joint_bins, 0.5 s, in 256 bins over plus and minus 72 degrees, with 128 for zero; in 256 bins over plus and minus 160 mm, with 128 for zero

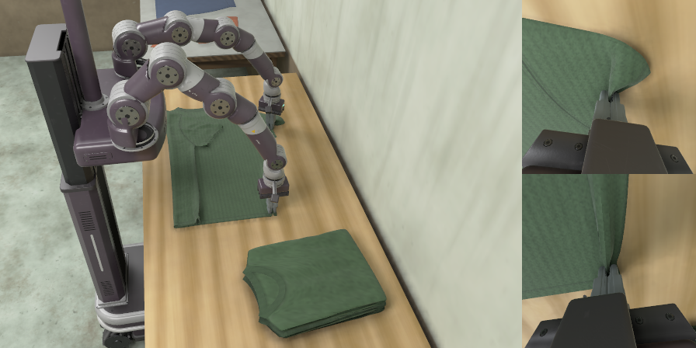R joints 5 45 71 34 0 30 -95, 466 -225 815, 0 0 -100, 100 0 0, 5. L joints 6 81 8 55 1 36 52, 564 240 815, 0 0 -100, 85 -52 1, 5. Torso joints 820. Base. Camera 168 -1293 1955, 17 73 -67, 98 -20 4

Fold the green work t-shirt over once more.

128 120 131 132 128 128 128 18 128 110 133 144 127 125 143 17 128 128 128 128
